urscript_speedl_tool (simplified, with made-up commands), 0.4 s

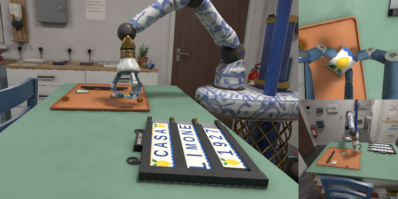R -67 210 878, 9 96 -25, -60 -15 -79, 44, tips 0 -33 134, 22 13 131, -26 17 133. Base. Camera 259, 1 24 97, 100 -4 0

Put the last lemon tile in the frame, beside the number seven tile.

speedl(in_tool([0.252, -0.023, 0.055, 0.24, 0.14, -0.75]), a=5)
rq_move(202)
set_thumb([0.000, 0.000, 0.000])
set_index([0.000, 0.000, 0.000])
set_middle([0.000, 0.000, 0.000])
set_base([0.000, 0.000, 0.000])
